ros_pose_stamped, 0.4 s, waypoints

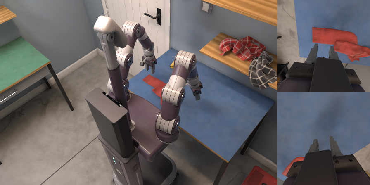R 442 -110 869, 21 -11 -97, -56 -83 -2, 40. L 412 276 880, 0 -1 -100, 0 -100 1, 40. Base. Camera -427 -601 2066, 41 51 -76, 71 -70 -9
right_pose: {position: {x: 0.4417, y: -0.1103, z: 0.8691}, orientation: {x: 0.949, y: -0.290, z: 0.119, w: 0.023}}
right_gripper: {position: 0.0398}
left_pose: {position: {x: 0.4116, y: 0.2756, z: 0.8799}, orientation: {x: 1.000, y: 0.000, z: 0.002, w: 0.004}}
left_gripper: {position: 0.0403}
base: {forward: 0.0000, left: 0.0000, turn_left: 0.000}

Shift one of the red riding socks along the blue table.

right_pose: {position: {x: 0.3655, y: 0.0315, z: 0.8351}, orientation: {x: 0.932, y: -0.361, z: -0.003, w: 0.002}}
left_pose: {position: {x: 0.4115, y: 0.2760, z: 0.8797}, orientation: {x: 1.000, y: 0.000, z: 0.002, w: 0.005}}
